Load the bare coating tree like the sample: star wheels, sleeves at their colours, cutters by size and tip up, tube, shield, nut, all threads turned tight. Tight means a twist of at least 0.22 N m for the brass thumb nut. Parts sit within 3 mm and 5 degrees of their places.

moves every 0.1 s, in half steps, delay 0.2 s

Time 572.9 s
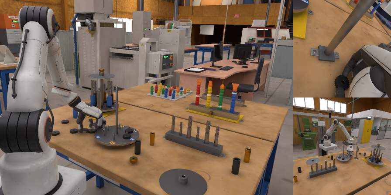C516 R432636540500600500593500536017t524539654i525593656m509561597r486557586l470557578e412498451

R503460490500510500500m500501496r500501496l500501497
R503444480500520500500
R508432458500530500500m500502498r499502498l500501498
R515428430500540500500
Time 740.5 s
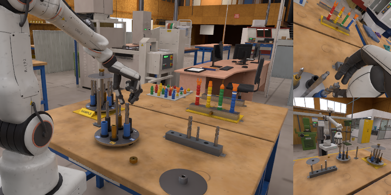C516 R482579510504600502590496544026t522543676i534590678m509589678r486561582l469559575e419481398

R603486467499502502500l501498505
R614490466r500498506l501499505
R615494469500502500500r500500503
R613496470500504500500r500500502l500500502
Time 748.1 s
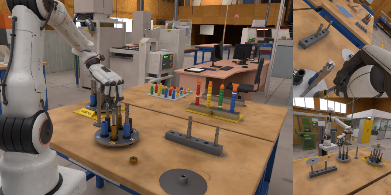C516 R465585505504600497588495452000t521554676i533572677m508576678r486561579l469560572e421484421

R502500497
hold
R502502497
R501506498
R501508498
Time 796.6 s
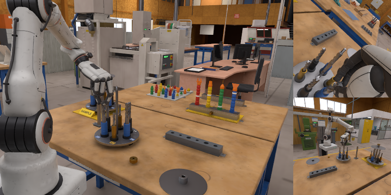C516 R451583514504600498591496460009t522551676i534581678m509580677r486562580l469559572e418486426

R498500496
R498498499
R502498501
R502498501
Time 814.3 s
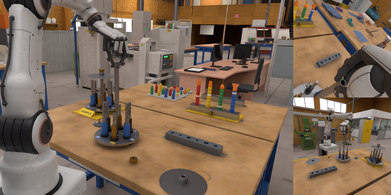C516 R467542521503600500599497485010t521551676i534581678m508582677r486561579l469560572e421483418

R500590497
R498590496
R498580496
R498566496
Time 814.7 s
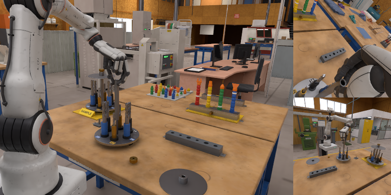C516 R467563521503600500599497484009t521551676i534581678m508582678r486561579l469560572e421484419

R500546497
R500528497
R498512496
hold
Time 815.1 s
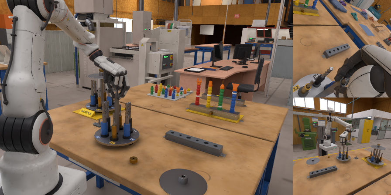C516 R467577521503600500599497484009t521551676i534581678m508582678r486561579l469560572e421485422

hold
Rt502515496i498490497m500493497
Rt501505499i499497499m500498499
R498496499t500499500i500501500m500501500
R498494499t500499500m500501500
R500478497t500498500i500501500m500501500
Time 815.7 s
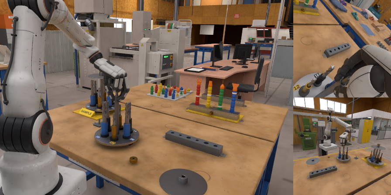C516 R467580521503600500599497484010t521551676i534581678m508583678r486561579l469560572e421485422

R500458497t500498500i500501500m500502500
R500436497t500494499i499505499m500505499r500499502l500499502
R500428497t500489500i499512499m500512499l500500504
R501436498t500485500i500516500m500515500r500497508l500498505
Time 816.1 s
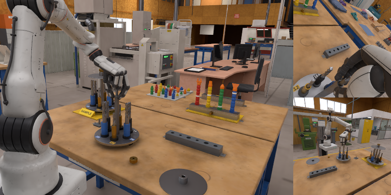C516 R467577521503600500599497484015t521549677i534584678m508585678r486561579l469560572e421484421

R504450495498502499500m501510501r500498505l501497508
R518460481500512500500r500496506l501498505
R536466462499518502500r500498505
R557480438499520502500l501500502
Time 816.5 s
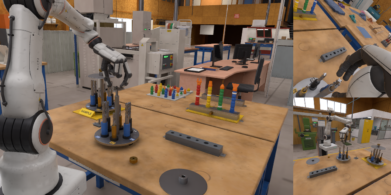C516 R467563520503600500599497484042t521536676i534598678m508599678r486558585l468558577e421484418

R572496417499520502500r500500503
R572520407500514500500r500501502l500500502
R568542406500508500500r500501502l500499502
R561558408r500501502
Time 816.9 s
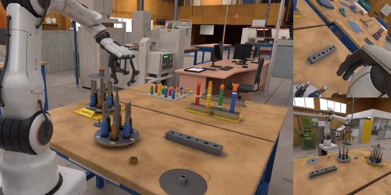C516 R478557508502600500595498470048t521532676i534601678m509601678r486556591l469557582e422483413

R558566411498502499500l501499501
R556574414
R553576417498500499500
R555580418
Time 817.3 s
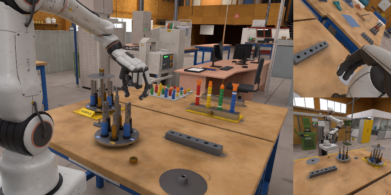C516 R492569489501600500594500466048t521532676i534601678m509601678r486557594l469556584e420481402

R557580423500500500500
R557578425
R561578423
R563576425
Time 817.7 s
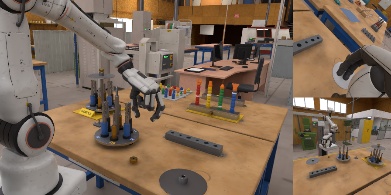C516 R503584473500600500594500466048t521532676i534601678m509601678r486557594l470556585e419481398

R563572428500500497500
R567572426
R567570428
R567570426500498497500
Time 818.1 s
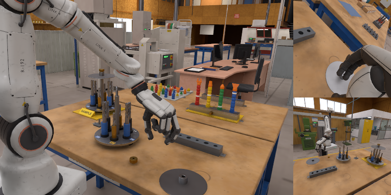C516 R519602455499600500594501467048t521532676i534601678m509601678r486557594l470556585e423482402

R563564430
R551552443
R534534463
R518518481
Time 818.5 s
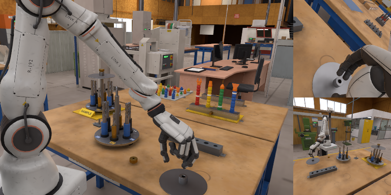C516 R534617439498600501595502468048t521532676i534601678m509601678r486557594l470556585e434483407

hold
hold
hold
hold
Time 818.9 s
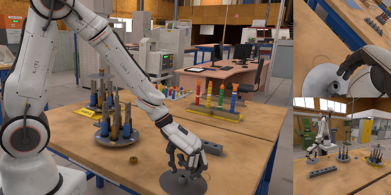C516 R539622434499600501595501468048t521532676i534601678m509601678r486557594l470556585e440484409

hold
R499498502
hold
R499498502
hold
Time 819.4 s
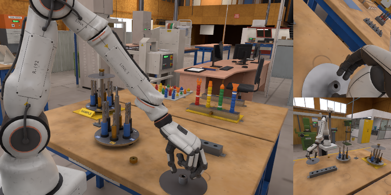C516 R539622434500600500595500468048t521532676i534601678m509601678r486557594l470556585e440484409

hold
R500506500t500502500i500497500m500496499
R502512501t500504500i500495500m500494499
R502522501m500495500
R500530500t500503500i500495500m500496500
R498528499t500503500i500495500m500496500
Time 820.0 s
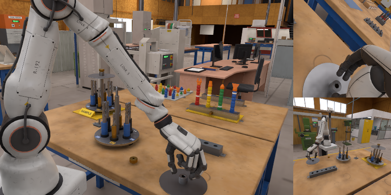C516 R539623435500600500595500467043t521534676i534598678m509597678r486557594l470556585e441485409

R500518500t500503500i500495500m500495500
R500508500t500503500i500495500m500496500
Rt500504500i500495500m500495500
Rt500504500i500495500m500495500
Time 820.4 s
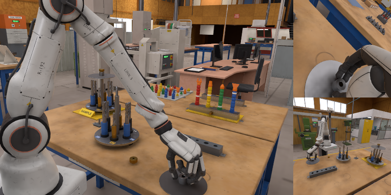C516 R539629435500600500595500468033t521538676i534592678m509592678r486557594l470556585e445486411

Rt500504500i500495500m500495500
Rt500500501i499500500m500501500
Rt501508498i499496498m500496498r500500498l500500499
R497500500t502517495i498491497m499492496r500500496l501500496
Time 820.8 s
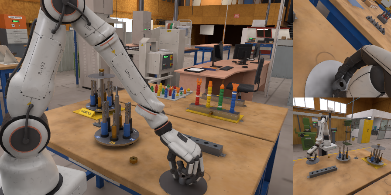C516 R539629435500600500595500468025t521541677i534587679m509587678r486557594l470556585e445486412

Rt502524492i498487496m499488495r500500496
Rr500500496l501501496
Rt502523493i498487496m500488496r500500496l501501496
R498494499r500501496
R496478502r500501496l500501497
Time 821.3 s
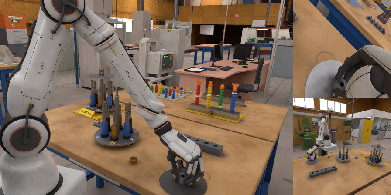C516 R539630435500600500595500468021t521544676i534586678m509586677r486557589l470556580e445486412

R492456507r500501496l500501497
R480428522
R464408538r499501497l500501497
R452402554
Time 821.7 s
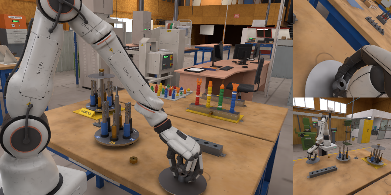C516 R538626435500600500595500467021t521544676i534586678m509586678r486557584l470558576e442485410

R446406562r499502498l500501498
R442412566
R441414568
R439416569r500502498
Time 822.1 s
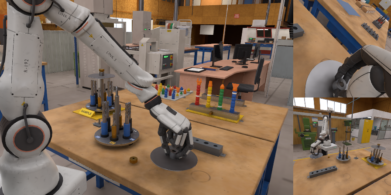C516 R529606446501600500594499467021t521544676i534586678m509586678r486558581l469559573e426482404

R439418569500498503500
R438418571
R440420572500500503500
R440420575
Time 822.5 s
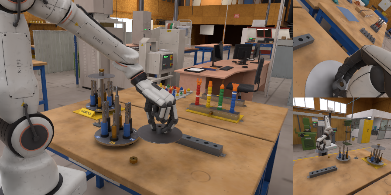C516 R517591459501600500594499467021t521544676i534586678m509586678r486560580l469559573e418481398

R440424575502500501500
R438426578
R436428580499500502500
R434432583
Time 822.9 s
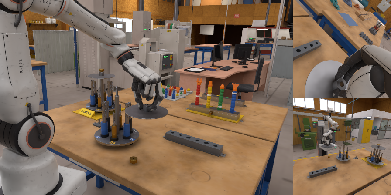C516 R502573477502600499594498467021t521544676i534586678m509586678r486561579l469559572e418481397

R431438583
R428448586502498501500
R428460591
R429482592
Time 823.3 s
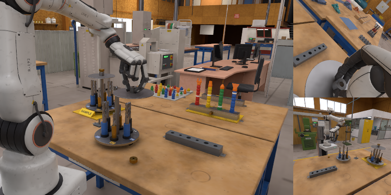C516 R487559494502600498594497467021t521544676i534586678m509586678r486561579l469559572e421482404

R434502588
R451516568
R468518546
R485510522
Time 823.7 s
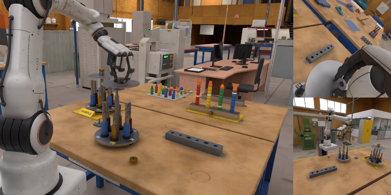C516 R473555512502600498594497467021t521544676i534586678m509586678r486561579l469559572e422484419

hold
hold
hold
hold
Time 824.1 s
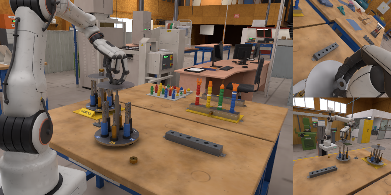C516 R467559520502600498595498467021t522544676i534586678m509585678r486561579l469559572e422485424

hold
hold
R502494497
hold
R501494496
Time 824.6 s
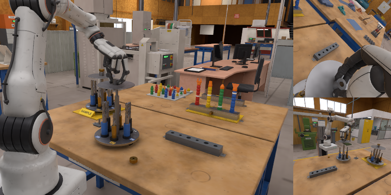C516 R467559520502600499595498468021t522544676i534586678m509585678r486561579l469559572e422485424

hold
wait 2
R502496497
R505500497
R504502495
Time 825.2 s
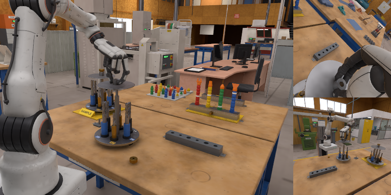C516 R467559520502600499595498468021t522544676i534586678m509586678r486561579l469559572e422485424

R501504496
R500504497
R500504497
R500504497t501523493m499488494
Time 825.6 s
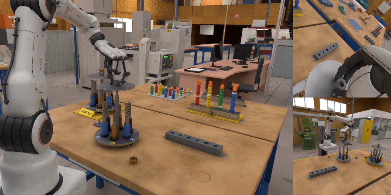C516 R468560520502600499595498468021t522544676i534586678m509586678r486561579l469559572e422485424

R500504497
R500504497
R501504496
R501504496
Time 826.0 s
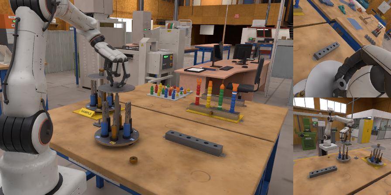C516 R468563520502600499595498468021t521543676i534585678m509585678r486561579l469559572e422485424

R500504497
R500504497
R500506497
R500506497
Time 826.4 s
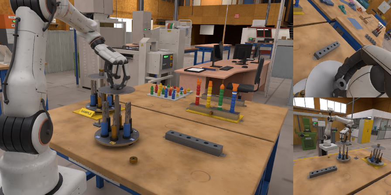C516 R468565520502600499595498467021t521543676i534585678m509585678r486561579l469559572e422485425

R500504497
R501504496
R501504496
R500504497
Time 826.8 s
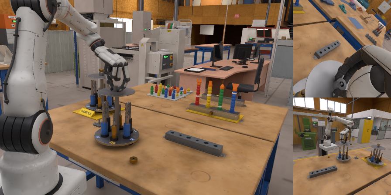C516 R468567520502600499595498467021t521544676i534585678m509585678r486561579l469559572e422485425

R500506497
R500506497
R500506497
R500504497
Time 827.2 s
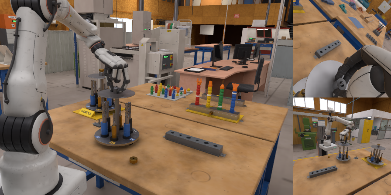C516 R468569520502600499595498468021t521544676i534585678m509585678r486561579l469559572e422486425

R500504497
R500504497
R500504497
R500494497
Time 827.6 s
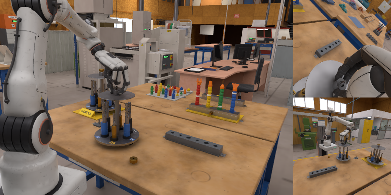C516 R468571520502600499595498467021t521544676i534585678m509585678r486561579l469559572e422486426

hold
hold
hold
hold
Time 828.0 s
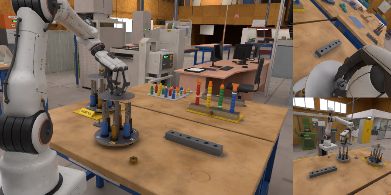C516 R468572520502600499595498467021t521544676i534585678m509585678r486561579l469559572e422486426

hold
Rt500519495i498491497m500491496
R501496496t500507498i499496499m500496498
Rt500499500i500501500m500501500
R500492497t500499500i500501500m500501500
R500476497t500499500i500502500m500502500
R500460497t500498500i500502500m500502500
R500452497t500495500i500506500m500506500r500499501l500499501
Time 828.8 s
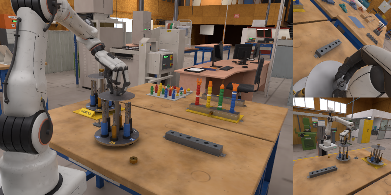C516 R468571520502600499595498467025t521541677i534587678m509587678r486561579l469559572e422486426

R501454498500498500500t500490500i500512500m500512500r500498506l500499504
R502468497500490500500i500511500m500511500r500498505l500498504
R503482493500480500500t500496500r500498509l501498508
R509486482500466500500l501499505
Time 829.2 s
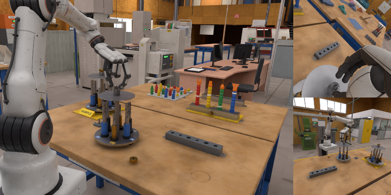C516 R468562520502600499595498468037t521536677i534594678m509594678r486559581l469558574e422485424

R519482469500456500500r500500505l501500504
R533478452500452500500r500500503l501500502
R543480440502452501500r500500503l500500502
R550486428502450501500l500500502
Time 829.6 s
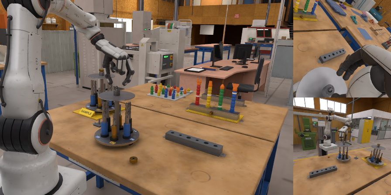C516 R470559517502600499600498492048t521532677i534601678m509601678r486558590l469556581e421483413

R554492420502450501500r500500502
R553502417503450500500l501499501
R548514421501452498500l501499501
R537528432500454500500
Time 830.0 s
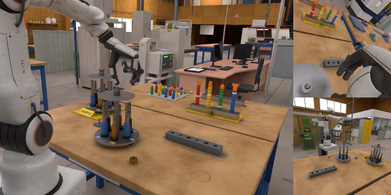C516 R479556505501600499597499525048t521532677i534601678m509601678r486558593l469556583e416482391

R529538444500456500500
R521544458501458498500
R513550467500460500500
R506552474500464500500
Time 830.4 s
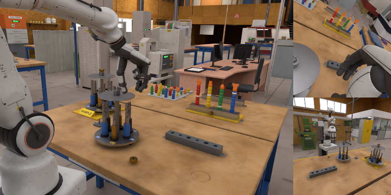C516 R488560490500600500581500558048t521532677i534601678m509601678r486557594l470555584e406484380

R503556477502466501500
R501560480502466501500
R497562485500464500500
R496566486500462500500
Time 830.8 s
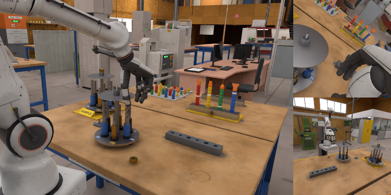C516 R491571483500600500561500580048t521532677i534601678m509601678r486557594l470555584e403484383

R493568487502462501500
R493574484502462501500
R492580481500458500500
R496588476500454500500
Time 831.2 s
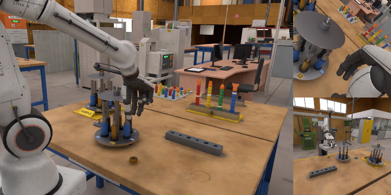C516 R490587479500600500533500594048t521532677i534601678m509601678r486557594l470555584e407483390

R501592473500454500500
R509596466500454500500
R513594462502454501500
R513572467502464501500
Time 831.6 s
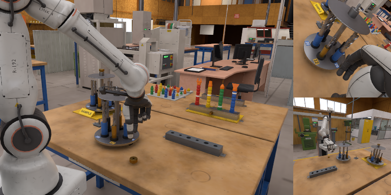C516 R489606474500600500500500600048t521532677i534601678m509601678r486557594l470555584e421481400

R510550475500476500500
R506524487498488499500
hold
hold
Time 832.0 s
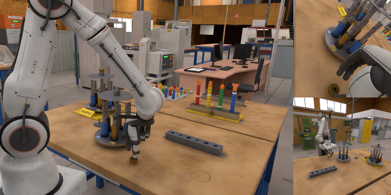C516 R492623467500600501473499596048t521532677i534601678m509601678r486557594l470555584e440484408

hold
hold
hold
R498500499
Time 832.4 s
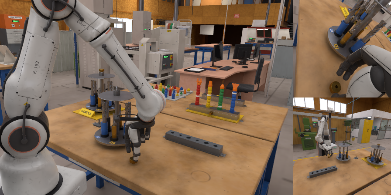C516 R492624467500600500472500596048t521532677i534601678m509601678r486557594l470555584e441485408

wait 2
R500506503t500502500i499497500m500497500
R500514503t500505500i499494500m500495500
R502522501i500494500m500495500
R500524500t500504500i500494500m500495500
R500520500t500504500i500494500m500495500
